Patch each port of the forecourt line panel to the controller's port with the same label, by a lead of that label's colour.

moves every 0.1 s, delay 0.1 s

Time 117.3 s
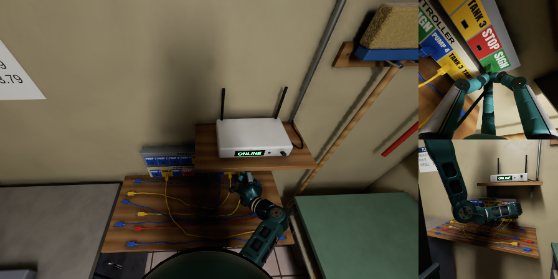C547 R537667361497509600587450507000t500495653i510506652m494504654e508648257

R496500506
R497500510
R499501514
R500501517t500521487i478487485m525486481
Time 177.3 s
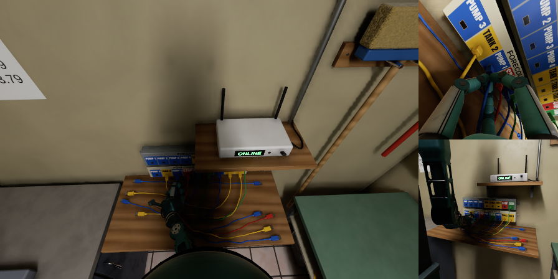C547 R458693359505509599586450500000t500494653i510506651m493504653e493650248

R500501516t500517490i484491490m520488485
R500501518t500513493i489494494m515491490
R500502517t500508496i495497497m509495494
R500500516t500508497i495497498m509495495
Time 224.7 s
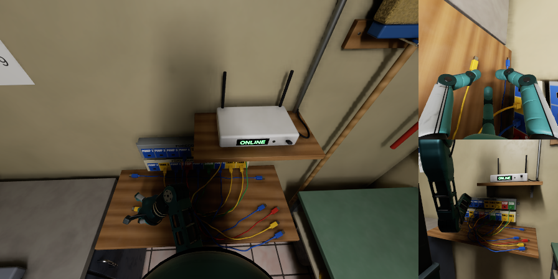C547 R430675328437564545524461589033t500475653i521512653m478512652e491649256

R502520499497490496500
R501512500499495498500
R500506501
hold
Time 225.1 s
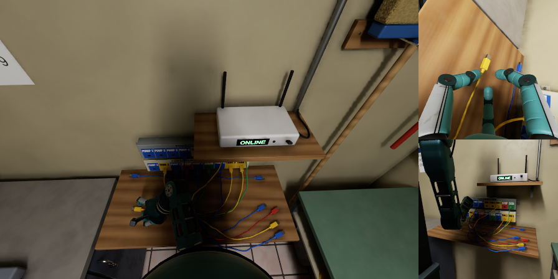C547 R430682327435568535512463592033t500475653i521512653m478512652e490648260

hold
R498502501
R495503501
R487505503
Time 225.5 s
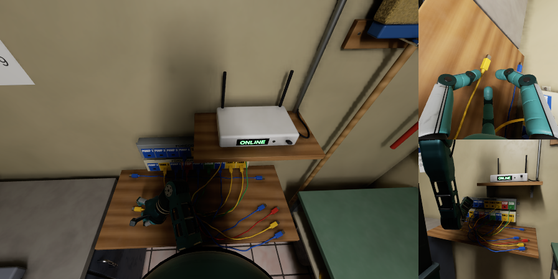C547 R430683327436568536512463592033t500475653i521512653m478512652e489648261

R480508505499500499500
R478510506
R481511505
R488512503
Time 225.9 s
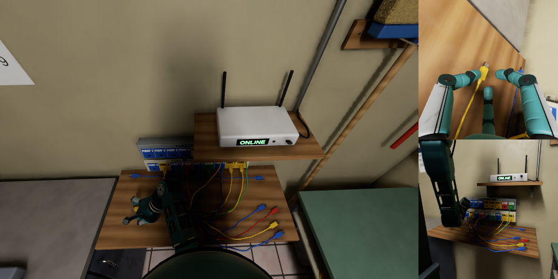C547 R422686329436569535512464592033t500475653i521512653m478512652e487647264

R494511502
R499509501
R500506500t500503500i498499500m502499500
Rt500505500i496497500m504498500
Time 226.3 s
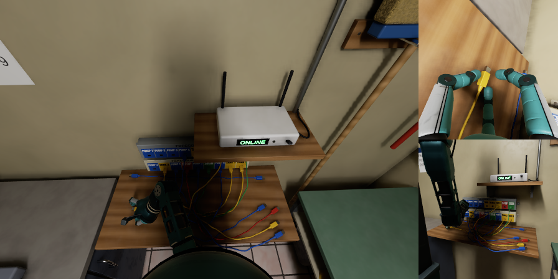C547 R420689330436569535511464592032t500476652i521512653m478512652e485646266

R500504500t500505500
R500504501t500505500i495497500m504498500
R500504500t500505500i495497500m504498500
Rt500499500i495497500m499500500
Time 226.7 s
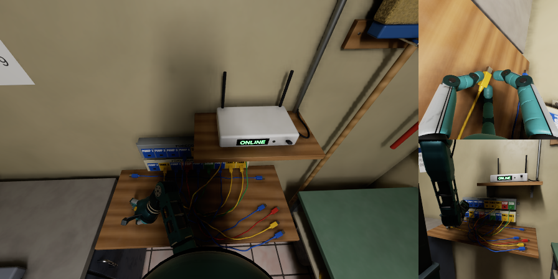C547 R420690330436569535512464592021t500483652i516509653m482510652e485646266

R500503500i495497500
Ri495497500
Ri495497500
Ri495497500
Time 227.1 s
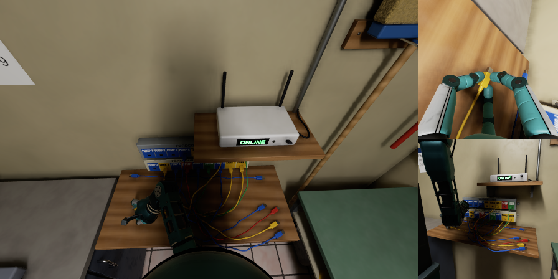C547 R420690330436568535512463592017t500482652i510506653m482510652e485646266

Ri495497500
Rt500500501i497498498m501499500
Rt500504499i494496496m506497498
Rt500504498i494497495
R500501500t500506498i493496496m507496497
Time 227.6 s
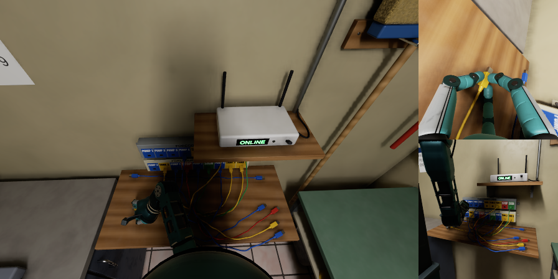C547 R420690330436568535512463592013t500483652i506504652m483510652e485646266

R500498500t500506498i492496496m507495497
R500494500t500507497i492495496m508495496
R500489500t500506497i496497498m507496497
R500486500i499499499m506496497
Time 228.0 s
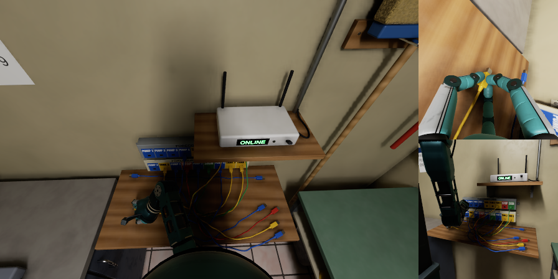C547 R420689330436569535512464592008t500484652i502501650m485509651e485646266

R500485500t500506497m506495497
R500488500m506495497
R500492500m506495497
R500497500m506495497
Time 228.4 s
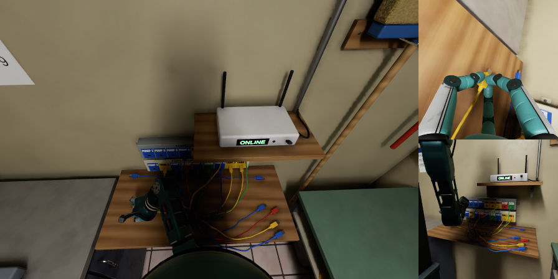C547 R420683330436569535512464592008t500484652i503502650m485509651e485646266

Ri499499500m506495497
Ri500499500m506494497
Ri500499500m506494497
Rt500508496i498498498m507493495
R501498501500501500500t500512494i492495495m513490492
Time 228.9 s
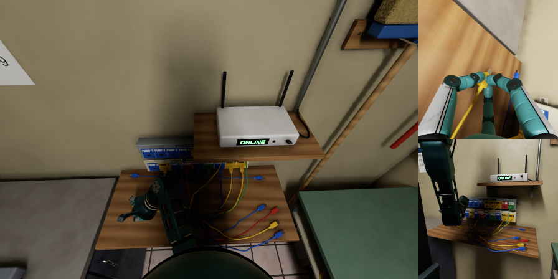C547 R420682330436569535512464592008t500484652i503502651m485509651e485646266

R502494501500503500500t500513493i492494494m513489491
R507484503500508501500i492495495m513489492
R512474505501512502500i493495496m513489492
R518469507501515502500i494495496m512489492
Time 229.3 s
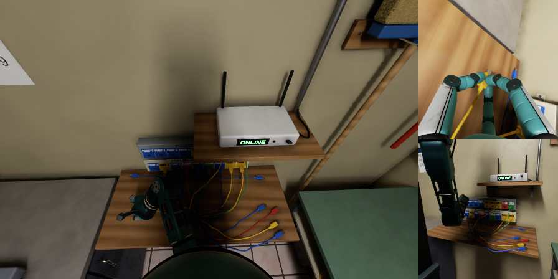C547 R421678330438568538516464592006t500485651i502501650m486508650e486646265

R521468508502517502500t500513493i494495496m512489492
R525469510503518503500i494495496m512488492
R528469511503518504500t499515492i492494494m514487490
R530470512504517504500t499513493i495495496m512488492
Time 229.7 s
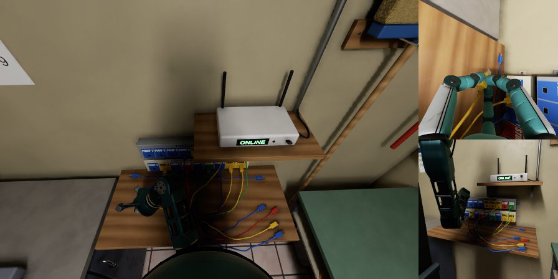C547 R430665334446565554538462584006t500485651i502501650m486508650e488648261

R532471513504517504500i495495496m512488492
R534473514505518504500t499515492i493494495m514486491
R535475514506518504500t499514493i496495497m512487492
R537477515507517503500t499514493i496496497m512487492
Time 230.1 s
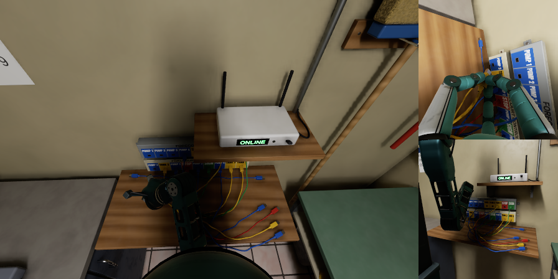C547 R443652340458559569560461570006t500485651i502501650m486508650e491648259

R538479515507517503500t499514492i496496497m512487491
R539483515507517503500t499514492i496496497m512487491
R540487514507517502500t499514492i496496497m512487491
R539492513507517502500t499516491i494494496m514485490
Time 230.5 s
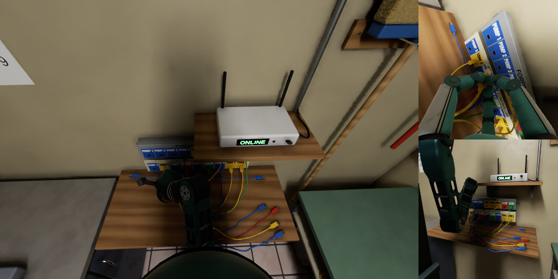C547 R459643346474550582576458550006t500485651i502501650m486508651e494649256

R537498513506517502500t499518490i492493494m516484488
R535507513505517501500t499520488i490492492m518483486
R531515514505517500500t499520488i490492493m518483486
R523523516503515500500t499520488i491492493m518483486
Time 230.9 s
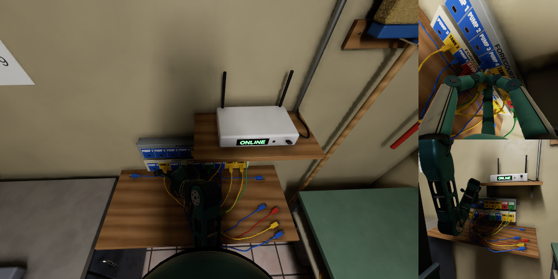C547 R476641352493543590586457527006t500485651i502501650m486508650e495649251

R516526518502512500500t499520488i491492493m518483486
R508520515500508500500t499520488i491493493m518482486
R503511510500504500500t499519489i492493494m518482486
R500504505t499519488i492493494m518482486
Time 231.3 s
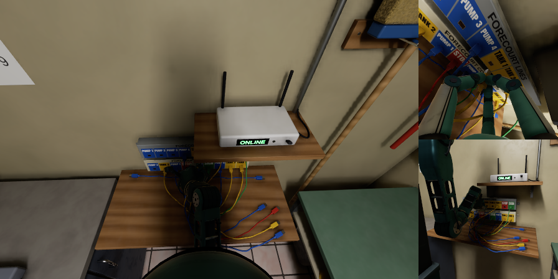C547 R484650358509540591589456510005t500485651i502501650m486508650e495650248

R500502501t499515492i497496498m512486491
Rt499515492i498497498m511486491
Rt499515491i498497498m512485491
Rt499515491i497496498m512485491
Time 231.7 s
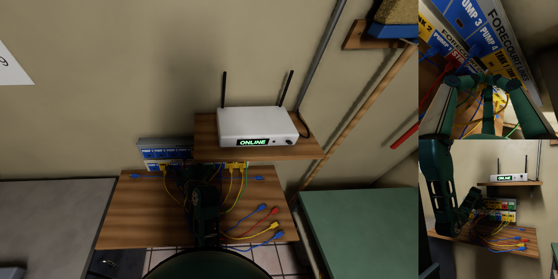C547 R484650359510540591590457509006t500485651i502501650m486508650e495650249

R500502503t499515491i497496498m512485491
R500502507499501499500t499515491i497496498m512485491
R500501512498502498500t499515492i497497498m512485491
R500501514498502498500t499515492i497497498m512485491
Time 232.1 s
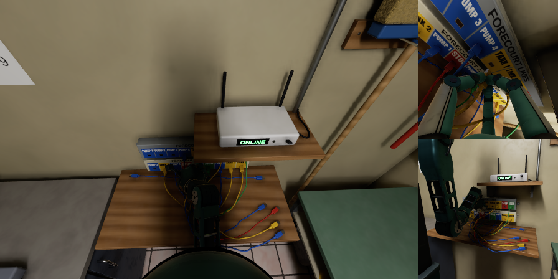C547 R484651360511540591589456509006t500485651i502501650m486508650e495650250

R499501514498501499500t499515492i497497498m512485491
R499501511t499515491i497497498m512485491
R500500508t500511495i488493491m514492493
R500500506
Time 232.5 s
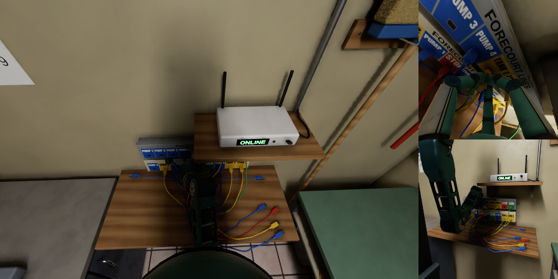C547 R484651365513542590589455508006t500485651i502501650m486508650e495649256

Rt500513494i486492489m516491491
Rt500515492i484491487m518489489
Rt500517491i482490486m520488488
hold
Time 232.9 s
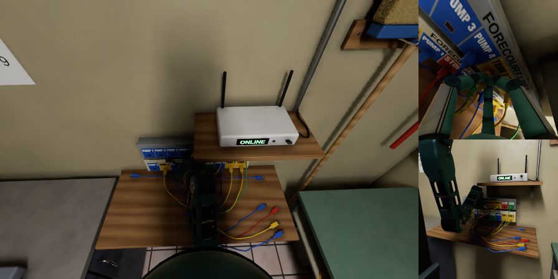C547 R484650367513542590589455508005t500485651i501501649m486508650e495649258

R501503503
R501503505
R501502507
R501502509
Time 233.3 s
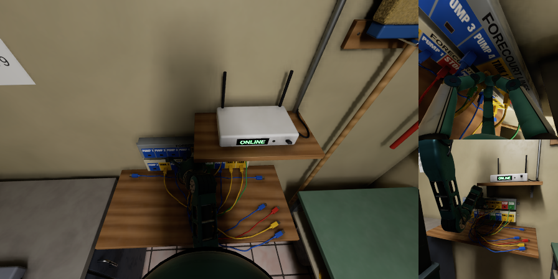C547 R483650367513542590589455508005t500485651i501500649m486508650e495649259

R501502510
R501503511
R501503510
R501503510
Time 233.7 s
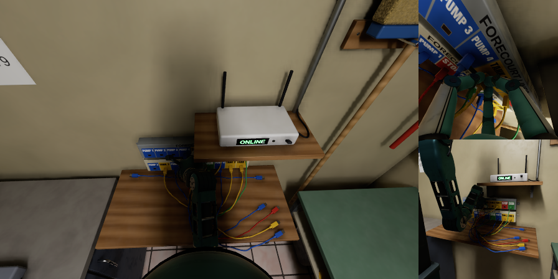C547 R483650369513542590589455509005t500484651i499500648m487508650e494648261

hold
hold
hold
R502505504t500515492i488493490m518490489
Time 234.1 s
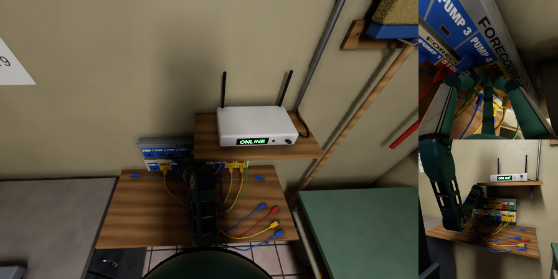C547 R483649370513542590589455509005t500484651i498499648m487508650e494648262

R502505500t500507497i501500498m509495496
R502504498500501500500t500498500i515509504m499501501
R502504497501500500500t500494501i520511505m495503502
R501507492506498499500t500494501i518511505m494503502
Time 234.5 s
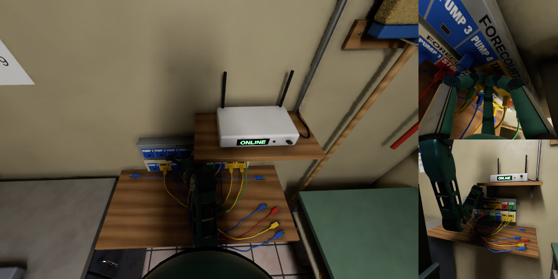C547 R484650368513542590589455508010t500482652i505503649m486508651e495648259

R501510485512496499500i510506502m495503502
R500511480516495498500t500497501i503502501m498501501
R500511480517495498500t500502500i497499500m502499500
R500510485516495498500t500505500i496498500m505497500
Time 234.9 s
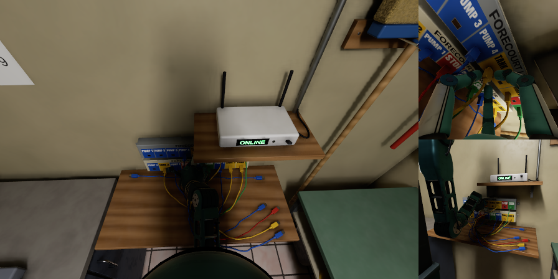C547 R483652363509526596588452505027t500478653i519511653m481511653e495650247

R501507491515496499500t500505500i495497500
R501505496510498499500t500505500i496498500m505497500
R501503498t500505500i496497500m505497500
Rt500505500i495497500m505497500
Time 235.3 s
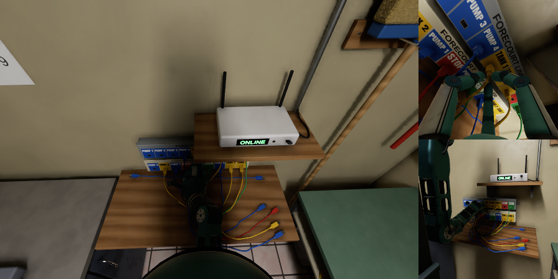C547 R484654359505509599587450500015t500484652i513508653m486508653e495650236

Rt500505500i495497500m505497499
Rt500505500i495497500m506497499
Rt500505500i495497500m505497500
Rt500506499i494497499m504497500
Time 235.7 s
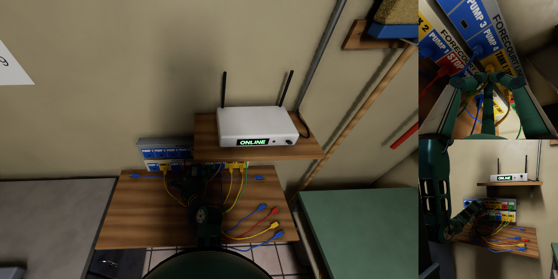C547 R484654359505509599587450500003t500489653i509505654m492504652e495650236

Rt500507499i493496499m505497500
Rt500502498i497498498m506497499
Rt500507496i491495495m507496496
Rt500516492i481489488m516491489
Rt500523488i473484481m524486482
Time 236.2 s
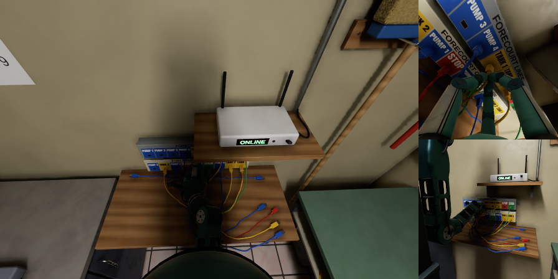C547 R484654359505509599587450500002t500489654i509505655m494503654e495650236

Rt500523487i471483478m527485479
hold
hold
R500500503
R500499504
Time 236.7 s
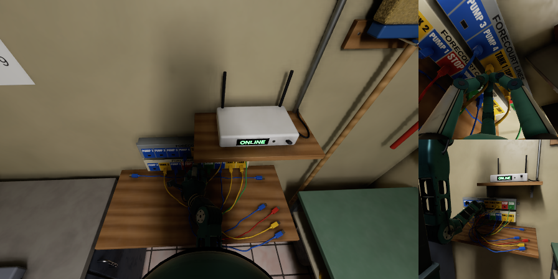C547 R484654359505509599587450500000t500493653i508505654m494503653e495650236

R500499507
R501500511
R501500514
R501499517t500517491i476486484m522487485
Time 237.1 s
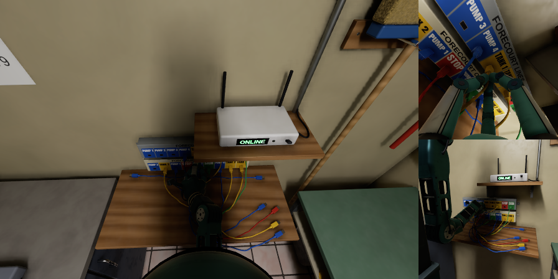C547 R483654361504509599587450501000t500493653i508505654m494503653e495650238

R502500520t500513493i481489488m517490489
R502501522t500508496i487492493m511494494
R502501522t500507497i488493494m510494495
hold
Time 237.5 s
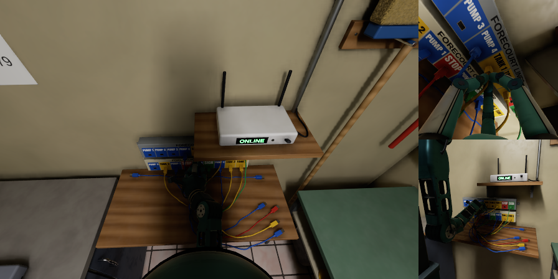C546 R484653364504509599587450501000t500493653i508505654m494503653e495650242

R500501518
hold
R500501517
R500501510
